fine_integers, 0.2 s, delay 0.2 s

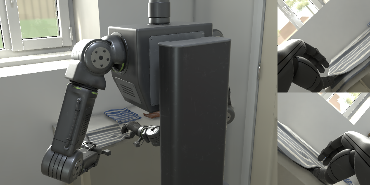R 470 -95 823, 71 13 -69, 68 12 72, 14, tips 13 26 104, 18 53 105, 3 53 105, -11 53 102, -23 55 92. L 468 121 826, 71 -10 -69, -69 10 -72, 16, tips 13 -25 104, 17 -55 105, 3 -53 105, -11 -53 102, -23 -55 92. Base. Camera -681 532 1420, 82 -50 -29, -53 -85 -3
46956,-9497,82268,16132,19167,8212,1436,1289,2607,10437,1759,5307,10526,323,5299,10518,-1062,5320,10223,-2336,5450,9201,46810,12055,82643,-16385,18831,-7993,1597,1270,-2547,10372,1731,-5507,10469,348,-5302,10500,-1095,-5324,10213,-2347,-5488,9214,0,0,0

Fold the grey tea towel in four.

44105,-9450,82324,16128,19163,8216,2180,1286,2232,10447,1752,5603,10558,323,5614,10524,-1061,5687,10216,-2337,5823,9200,43950,12032,82718,-16383,18829,-7999,2153,1227,-2259,10402,1742,-5637,10495,345,-5607,10502,-1094,-5628,10213,-2338,-5849,9212,12,0,1
